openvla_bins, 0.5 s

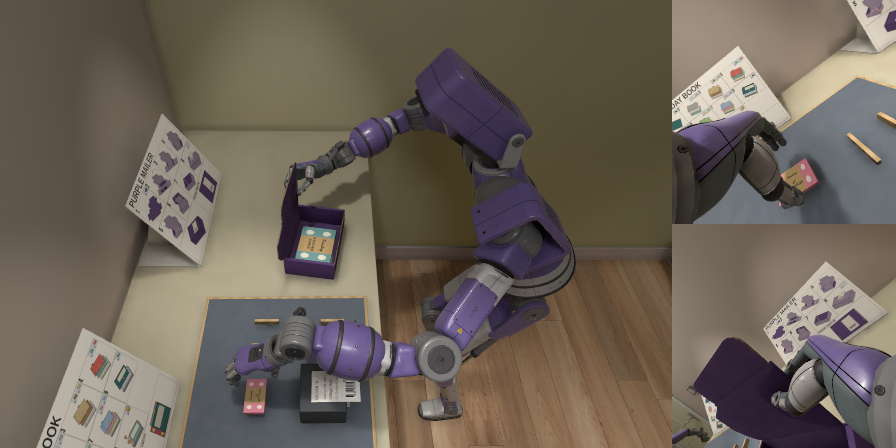R -127 -101 1494, -24 80 -55, -97 -22 11, 3, tips 17 31 124, 21 49 125, 7 49 124, -12 54 120. L -187 348 1154, -3 67 74, 100 3 1, 69, tips 15 -5 125, 21 -89 126, 4 -89 125, -13 -90 121. Base. Camera 2048, 1 -67 -74

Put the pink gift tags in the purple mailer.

128 128 128 128 128 128 0 128 128 128 128 128 128 128 128 128 128 128 128 123 136 122 128 127 128 183 128 128 128 128 128 128 128 128 128 128 128 128 128 128 128
